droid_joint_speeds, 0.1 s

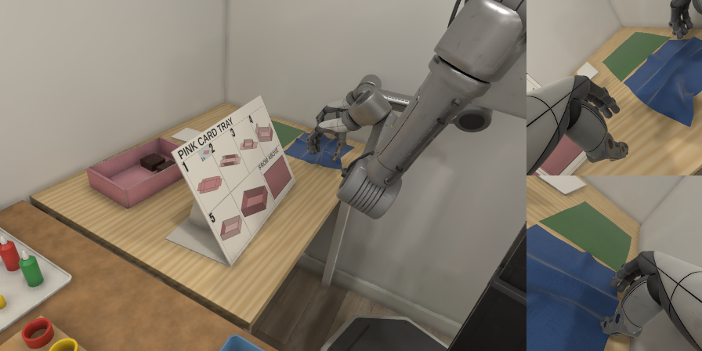R joints 14 21 -20 85 16 -54 13, 642 -278 46, 1 0 -100, 98 19 1, 53, tips 13 19 134, 25 87 136, 6 88 135, -11 90 131. L joints 17 8 -63 98 -20 -86 73, 489 -34 97, 4 1 -100, -100 -9 -4, 51, tips 13 -17 134, 25 -84 136, 7 -84 136, -12 -85 132. Torso joints 941. Base. Camera -43 835 630, 57 -62 -54, -70 -71 7

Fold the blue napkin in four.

[-0.01, -0.01, 0.00, -0.06, 0.00, 0.07, -0.02, 0.43, 0.000, 0.000, 0.000, -0.003, -0.012, 0.010, 0.000, 0.000, 0.000, 0.000, 0.000, 0.000, 0.32, -0.34, 0.08, -0.85, 0.10, 0.38, 0.12, 0.47, 0.000, 0.000, 0.000, 0.000, 0.000, 0.000, 0.000, 0.000, 0.000, 0.000, -0.015, 0.000, 0.000, 0.000, 0.000, 0.00]
